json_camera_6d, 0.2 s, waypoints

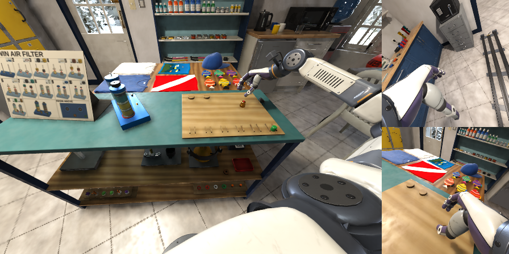R 259 -179 628, -41 68 61, -24 -72 65, 44, tips 15 17 124, 24 76 125, 7 76 125, -10 40 66, -22 39 59. L -674 429 -100, 0 72 69, 83 -39 40, 96, tips 15 12 123, 21 -106 124, 4 -106 125, -13 -107 122, -28 -104 102. Base. Head -27 44. Camera 406, 0 -72 -69
{"right": {"position": [0.259, -0.179, 0.628], "rotation": [-0.879, -0.123, -0.461, -0.238, -0.725, 0.647], "gripper": 0.044, "thumb": [0.015, 0.017, 0.124], "index": [0.024, 0.076, 0.125], "middle": [0.007, 0.076, 0.125], "ring": [-0.010, 0.040, 0.066], "little": [-0.022, 0.039, 0.059]}, "left": {"position": [-0.674, 0.429, -0.100], "rotation": [-0.562, -0.572, 0.597, 0.827, -0.391, 0.404], "gripper": 0.096, "thumb": [0.015, 0.012, 0.123], "index": [0.021, -0.106, 0.124], "middle": [0.004, -0.106, 0.125], "ring": [-0.013, -0.107, 0.122], "little": [-0.028, -0.104, 0.102]}, "base": [0.000, 0.000, 0.000], "head": [-0.473, 0.768]}

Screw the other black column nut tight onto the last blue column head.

{"right": {"position": [0.313, -0.177, 0.644], "rotation": [-0.852, -0.161, -0.498, -0.233, -0.735, 0.637], "gripper": 0.044, "thumb": [0.015, 0.017, 0.124], "index": [0.024, 0.077, 0.125], "middle": [0.007, 0.076, 0.125], "ring": [-0.010, 0.040, 0.065], "little": [-0.021, 0.039, 0.060]}, "left": {"position": [-0.674, 0.429, -0.100], "rotation": [-0.562, -0.572, 0.598, 0.827, -0.390, 0.404], "gripper": 0.096, "thumb": [0.015, 0.012, 0.123], "index": [0.021, -0.106, 0.124], "middle": [0.004, -0.106, 0.125], "ring": [-0.013, -0.107, 0.122], "little": [-0.028, -0.104, 0.102]}, "base": [0.000, 0.000, 0.000], "head": [-0.474, 0.768]}
